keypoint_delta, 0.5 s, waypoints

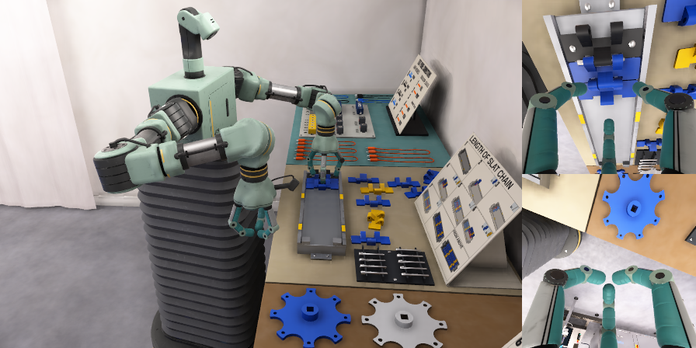R -32 593 858, 0 100 0, -26 0 -96, 12, tips 0 -14 132, 12 7 132, -12 7 133. L 193 730 1407, -3 100 -8, 95 5 32, 74, tips 0 47 147, 39 -22 146, -38 -22 147. Base. Camera 807, -2 45 89, 100 4 0

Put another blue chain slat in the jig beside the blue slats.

R500500500501500504498500495t500500500i500500500m500500500 L550488525485494424520506591t500498500i500500500m501500500 B500500500
